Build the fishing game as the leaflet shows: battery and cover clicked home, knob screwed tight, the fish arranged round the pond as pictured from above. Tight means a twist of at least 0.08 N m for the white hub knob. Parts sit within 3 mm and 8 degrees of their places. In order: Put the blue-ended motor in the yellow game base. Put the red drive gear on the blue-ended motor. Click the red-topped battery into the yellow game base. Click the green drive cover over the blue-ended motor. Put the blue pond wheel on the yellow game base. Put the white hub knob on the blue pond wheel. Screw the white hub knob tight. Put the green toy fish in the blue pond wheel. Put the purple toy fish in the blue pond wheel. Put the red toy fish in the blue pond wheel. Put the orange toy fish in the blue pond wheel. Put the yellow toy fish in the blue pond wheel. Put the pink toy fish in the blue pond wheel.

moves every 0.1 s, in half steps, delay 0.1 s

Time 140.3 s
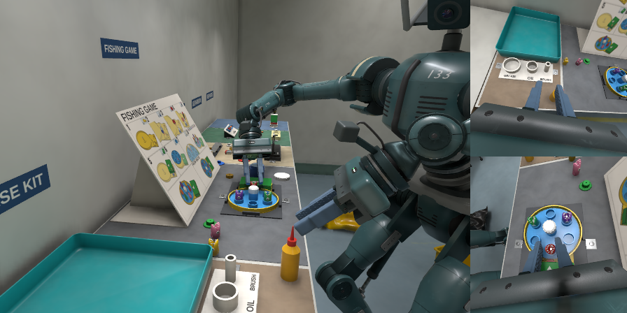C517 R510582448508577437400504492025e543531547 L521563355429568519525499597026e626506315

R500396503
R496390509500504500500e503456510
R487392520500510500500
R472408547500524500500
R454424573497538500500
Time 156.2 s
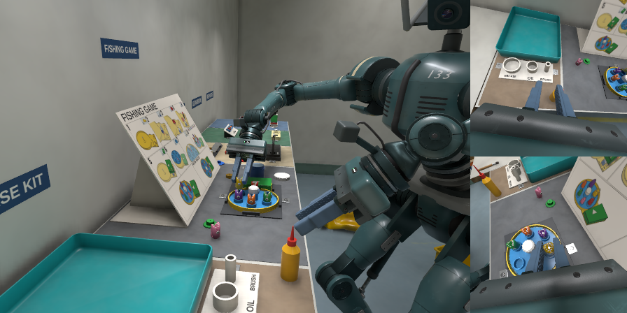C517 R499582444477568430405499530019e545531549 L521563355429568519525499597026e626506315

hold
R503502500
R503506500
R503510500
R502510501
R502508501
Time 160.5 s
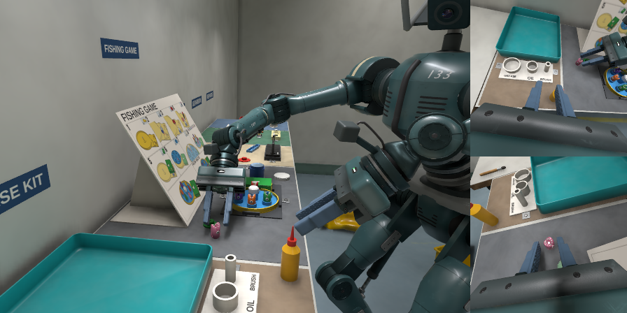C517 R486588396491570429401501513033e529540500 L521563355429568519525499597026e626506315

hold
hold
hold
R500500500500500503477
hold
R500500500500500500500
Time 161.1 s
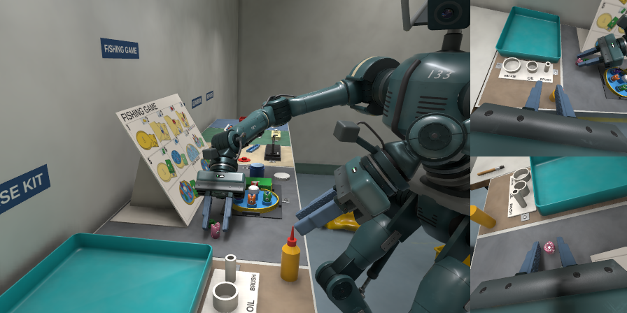C517 R486589394491570429401500513033e529540497 L521563355429568519525499597026e626506315

hold
hold
hold
hold
hold
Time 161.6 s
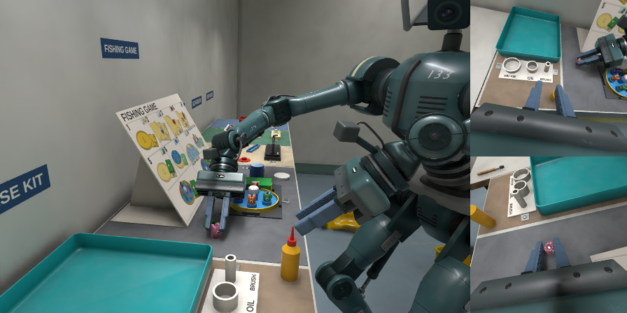C517 R486589394491570429401500513020e529540497 L521563355429568519525499597026e626506315

hold
hold
R500472503
R502442507500502500500
R515422527500512500500
R534430551500522500500
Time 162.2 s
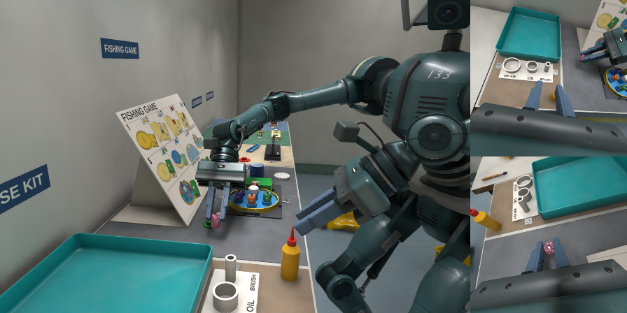C517 R486582395490570429401500514019e528537499 L521563355429568519525499597026e626506315

R548454575500532500500
R561480592500540500500
R566498601501544498500
R568502605501546498500
R568502605501546498500
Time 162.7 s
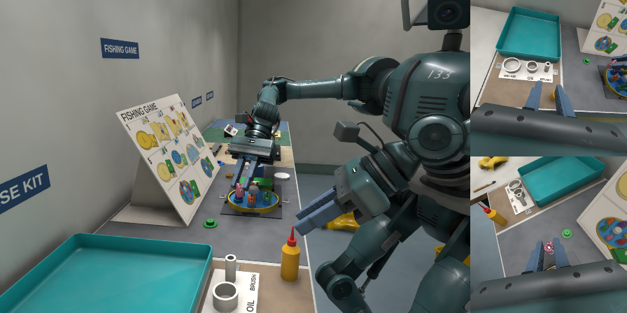C517 R500573417467570436411499545019e530527523 L521563355429568519525499597026e626506315

R568502605500546500500
R562512600500544500500
R554524587500538500500
R535540557501526498500
R515548524e510520507
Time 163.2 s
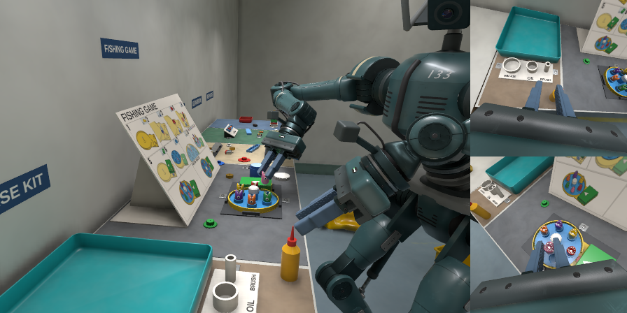C517 R517576442446569452433500574019e540532542 L521563355429568519525499597026e626506315

R502536504e501512498
Re500504497
hold
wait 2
R498502499
R501504498
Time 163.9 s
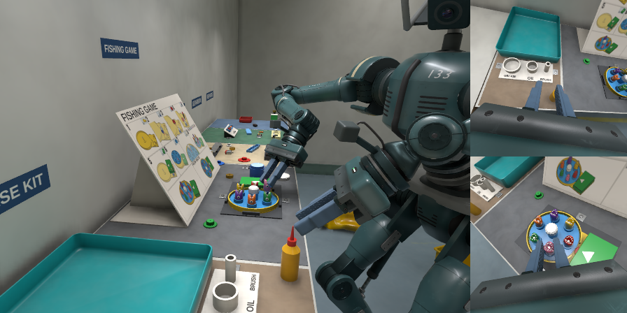C517 R517582443446570454435500576019e541534543 L521563355429568519525499597026e626506315

R502508497
R502510497
R501510498
R501510498499500502500
R500510500
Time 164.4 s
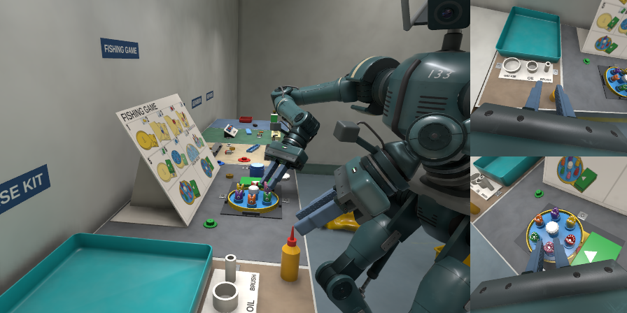C517 R518584442446570454435500576019e541536542 L521563355429568519525499597026e626506315

R500510500
R499510502
R500510500
R500508500
hold
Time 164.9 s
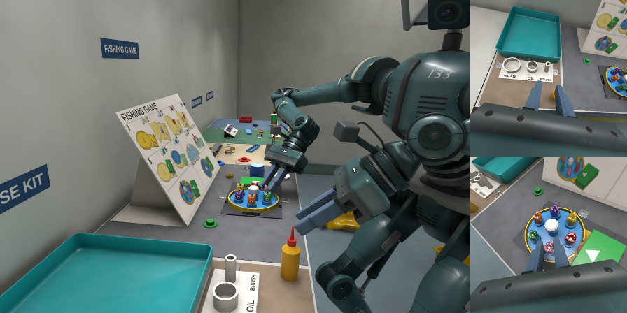C517 R518586442445569453435500576019e542537542 L521563355429568519525499597026e626506315

R502504501
hold
R502504501501500498500
R500504500501500498510
R500504500501500498507
hold
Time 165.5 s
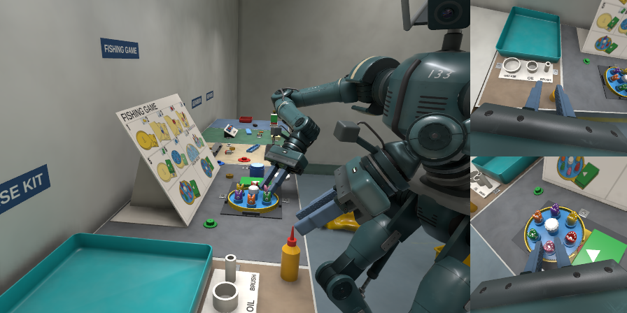C517 R518587442445569453435500576027e542538542 L521563355429568519525499597026e626506315

hold
hold
hold
R499470502
R491442508500498500500
R463434529500492500500
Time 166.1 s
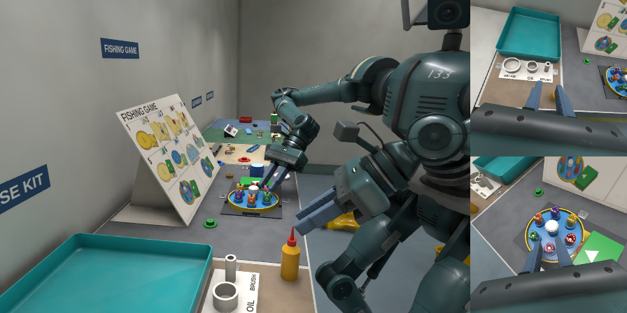C517 R517583442445569453435500576026e542537542 L521563355429568519525499597026e626506315

R433448555500488500500e538442562
R408458574499484502500e552444570
R405468578497482500500
R407474575498482499500
R414474570500484500500
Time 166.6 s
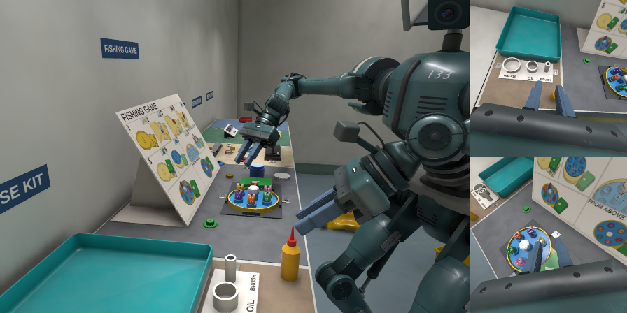C517 R498571458451569446426500567026e551524556 L521563355429568519525499597026e626506315

R432478556499488502500
R452484539499490502500
R475494519
R492498507
hold
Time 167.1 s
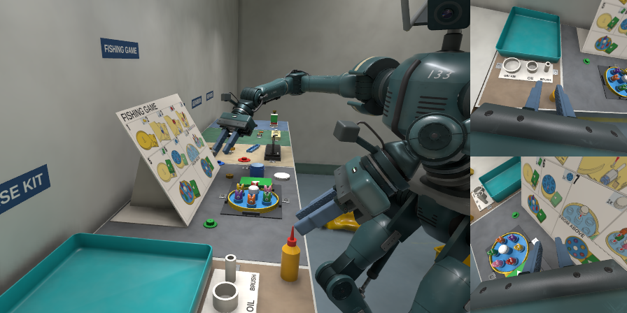C517 R484567469456568442420500561026e555522560 L521563355429568519525499597026e626506315

hold
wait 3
R500502500
R500504500
hold
hold
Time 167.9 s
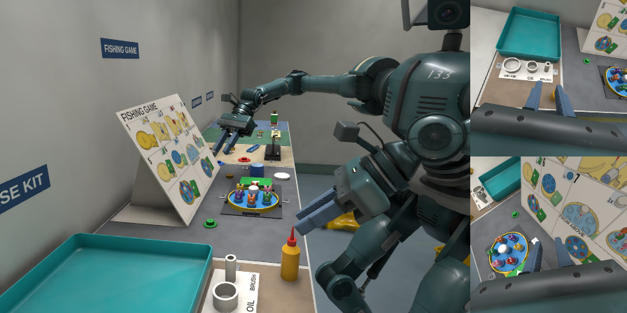C517 R485568469456568442420500561026e555522560 L521563355429568519525499597026e626506315

hold
hold
hold
hold
hold
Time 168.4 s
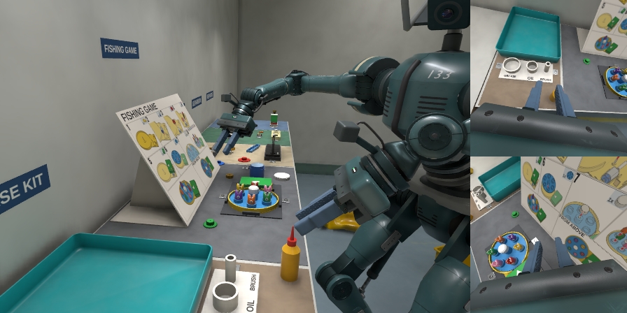C517 R485568469456568442420500561026e555522560 L521563355429568519525499597026e626506315

hold
hold
hold
hold
hold
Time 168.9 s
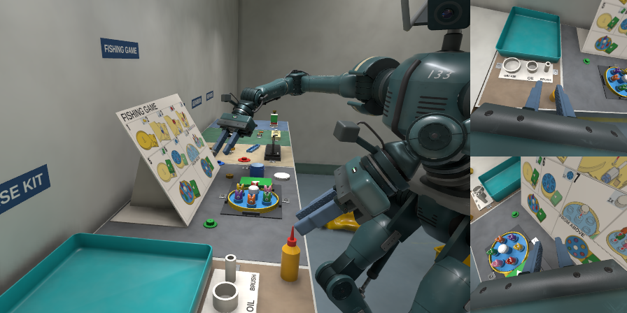C517 R485568469456568442420500561026e555522560 L521563355429568519525499597026e626506315

done
